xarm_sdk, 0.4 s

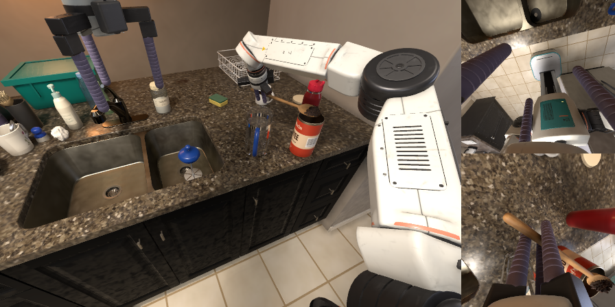R 787 -456 1076, 27 -42 -87, 42 -76 50, 20. L 545 15 1303, 0 0 -100, 0 -100 0, 116. Camera 133 -34 1467, 68 -28 -68, -39 -92 0
right.set_servo_cartesian([786.7, -456.4, 1076.1, 150.2, -1.7, 30.0])
right.set_gripper_position(147)
left.set_servo_cartesian([544.7, 14.6, 1302.6, -179.9, 0.1, 0.0])
left.set_gripper_position(850)

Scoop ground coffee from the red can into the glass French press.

right.set_servo_cartesian([788.7, -459.2, 1081.3, 144.3, -2.6, 29.9])
right.set_gripper_position(1)
left.set_servo_cartesian([544.6, 14.7, 1302.7, -180.0, 0.0, 0.0])
